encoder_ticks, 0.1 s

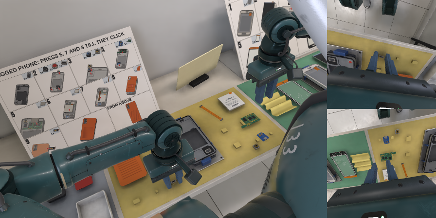R joints 84 56 -89 121 -94 88 -115, 381 -212 931, 0 0 -100, 0 100 0, 26. L joints 81 38 -104 122 73 -77 82, 340 115 843, 0 0 -100, 7 100 0, 21. Torso joints 392. Base. Camera 39 223 1422, 66 -26 -70, -47 -87 -13
3009,2690,1034,3430,975,3054,740,26,2967,2483,869,3434,2881,1166,2985,21,392,0,0,2048

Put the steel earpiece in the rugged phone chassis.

3009,2690,1034,3430,975,3054,740,26,2967,2483,869,3434,2881,1166,2985,18,392,0,0,2048
